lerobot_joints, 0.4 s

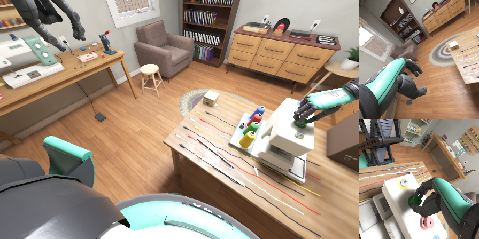R joints 85 39 -84 36 120 -98 -108, 549 -335 264, 0 0 -100, -27 96 -1, 22, tips 15 26 124, 24 63 125, 7 64 125, -10 41 64, -21 39 58. L joints 113 107 -63 127 98 -89 22, 319 399 547, 13 0 -99, -99 0 -13, 40, tips 15 -19 125, 24 -74 126, 6 -74 125, -10 -40 66, -21 -40 59. Torso joints 332. Base. Head 20 48. Camera 94 28 644, 59 23 -77, 34 -94 -2
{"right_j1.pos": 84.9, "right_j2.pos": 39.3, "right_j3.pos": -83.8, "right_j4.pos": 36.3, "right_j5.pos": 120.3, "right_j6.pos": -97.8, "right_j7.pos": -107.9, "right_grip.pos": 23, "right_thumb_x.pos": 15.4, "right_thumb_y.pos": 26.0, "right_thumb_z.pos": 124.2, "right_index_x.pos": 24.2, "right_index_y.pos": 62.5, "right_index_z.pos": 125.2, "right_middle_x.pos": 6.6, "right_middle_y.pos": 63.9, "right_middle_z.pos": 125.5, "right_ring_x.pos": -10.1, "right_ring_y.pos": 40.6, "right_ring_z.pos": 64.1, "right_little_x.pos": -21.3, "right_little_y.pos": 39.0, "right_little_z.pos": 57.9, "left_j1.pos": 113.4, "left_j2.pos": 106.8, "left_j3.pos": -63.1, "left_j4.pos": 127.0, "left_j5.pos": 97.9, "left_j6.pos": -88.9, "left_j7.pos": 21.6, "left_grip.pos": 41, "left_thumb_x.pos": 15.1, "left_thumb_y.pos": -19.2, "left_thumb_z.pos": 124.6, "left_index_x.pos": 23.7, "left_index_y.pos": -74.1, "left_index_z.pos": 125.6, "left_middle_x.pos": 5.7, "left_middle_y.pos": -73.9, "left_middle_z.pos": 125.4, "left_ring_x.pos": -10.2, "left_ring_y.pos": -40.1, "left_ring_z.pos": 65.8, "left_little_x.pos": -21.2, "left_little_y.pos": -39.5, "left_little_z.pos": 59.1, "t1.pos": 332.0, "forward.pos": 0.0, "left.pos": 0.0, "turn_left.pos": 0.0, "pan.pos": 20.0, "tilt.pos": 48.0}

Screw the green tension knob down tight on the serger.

{"right_j1.pos": 82.5, "right_j2.pos": 61.0, "right_j3.pos": -84.7, "right_j4.pos": 70.6, "right_j5.pos": 119.3, "right_j6.pos": -64.6, "right_j7.pos": -61.8, "right_grip.pos": 7, "right_thumb_x.pos": 16.8, "right_thumb_y.pos": 40.0, "right_thumb_z.pos": 121.2, "right_index_x.pos": 23.2, "right_index_y.pos": 57.4, "right_index_z.pos": 123.8, "right_middle_x.pos": 5.6, "right_middle_y.pos": 57.6, "right_middle_z.pos": 123.1, "right_ring_x.pos": -10.0, "right_ring_y.pos": 40.5, "right_ring_z.pos": 59.7, "right_little_x.pos": -20.1, "right_little_y.pos": 40.0, "right_little_z.pos": 54.3, "left_j1.pos": 113.4, "left_j2.pos": 106.8, "left_j3.pos": -63.2, "left_j4.pos": 127.0, "left_j5.pos": 97.8, "left_j6.pos": -88.9, "left_j7.pos": 21.5, "left_grip.pos": 42, "left_thumb_x.pos": 15.6, "left_thumb_y.pos": -19.2, "left_thumb_z.pos": 124.6, "left_index_x.pos": 23.8, "left_index_y.pos": -74.8, "left_index_z.pos": 125.6, "left_middle_x.pos": 5.7, "left_middle_y.pos": -74.0, "left_middle_z.pos": 125.4, "left_ring_x.pos": -10.2, "left_ring_y.pos": -40.0, "left_ring_z.pos": 65.8, "left_little_x.pos": -20.8, "left_little_y.pos": -39.6, "left_little_z.pos": 59.2, "t1.pos": 332.0, "forward.pos": 0.1, "left.pos": 0.0, "turn_left.pos": 0.0, "pan.pos": 20.0, "tilt.pos": 48.0}
